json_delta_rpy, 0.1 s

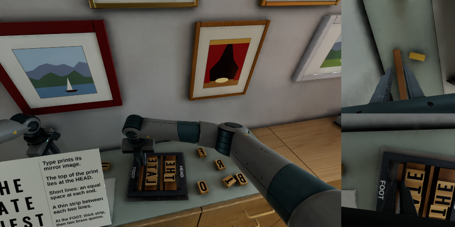R 633 20 65, 10 -2 -99, -18 -98 0, 8. L 730 416 61, 10 -1 -99, -99 10 -10, 30. Base. Camera 167 -15 717, 77 -16 -62, -20 -98 1

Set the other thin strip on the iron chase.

{"right": {"position": {"x": -1.2, "y": 0.1, "z": -3.5}, "grip": 0.00}}
